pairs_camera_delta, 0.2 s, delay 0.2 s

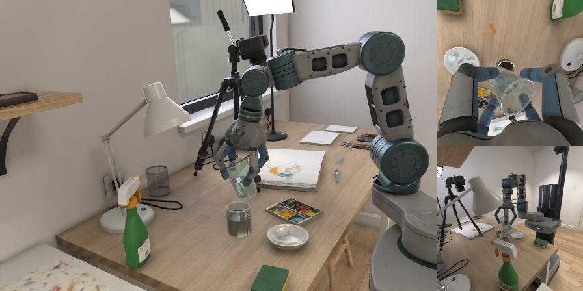R 57 77 1018, -14 91 38, -38 -40 83, 64, tips 0 -43 157, 40 0 156, 0 40 156, -43 0 157. Camera 578, -7 -95 -30

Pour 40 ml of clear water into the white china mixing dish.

position x=+82 y=+24 z=-34 rotation rx=-5.0 ry=+4.1 rz=-11.8 grip=-15 thumb thumb_x=+0 thumb_y=+22 thumb_z=-7 index index_x=-27 index_y=-2 index_z=-10 middle middle_x=-3 middle_y=-28 middle_z=-11 ring ring_x=+33 ring_y=-2 ring_z=-14
